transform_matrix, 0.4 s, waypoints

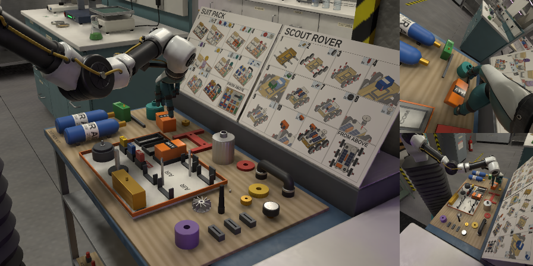R 594 -346 57, 0 0 -100, 77 63 1, 87, tips 15 -5 125, 24 98 126, 6 98 126, -10 40 66, -21 39 60. Base. Camera -560 -800 535, 87 26 -42, 28 -96 0
matrix: -0.633 0.774 0.005 0.594 0.774 0.633 0.003 -0.346 0.000 0.006 -1.000 0.057; gripper: 0.087; thumb: 0.015 -0.005 0.125; index: 0.024 0.098 0.126; middle: 0.006 0.098 0.126; ring: -0.010 0.040 0.066; little: -0.021 0.039 0.060
base: 0.000 0.000 0.000

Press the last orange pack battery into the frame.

matrix: -0.633 0.774 0.005 0.593 0.774 0.633 0.004 -0.345 0.000 0.006 -1.000 0.052; thumb: 0.015 -0.004 0.125; index: 0.023 0.098 0.126; middle: 0.006 0.097 0.126
